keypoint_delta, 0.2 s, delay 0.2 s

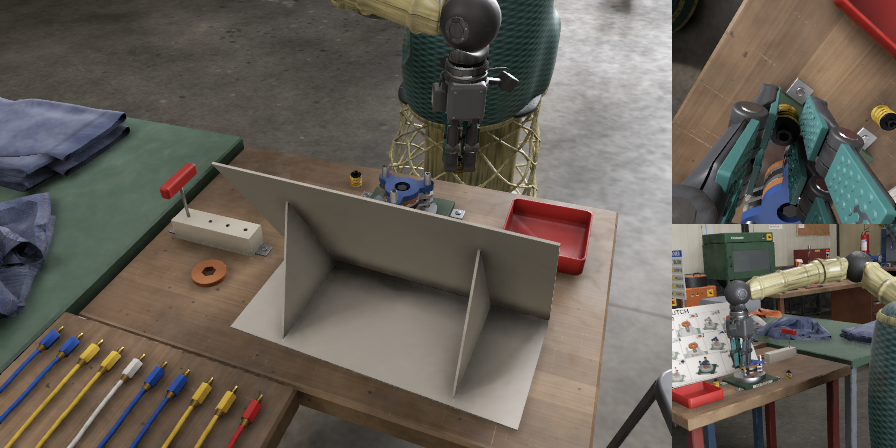R 171 549 854, -1 100 0, -6 0 -100, 18. Camera 658, -4 62 78, 100 7 0

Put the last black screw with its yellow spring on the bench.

R520545510512499476489499523
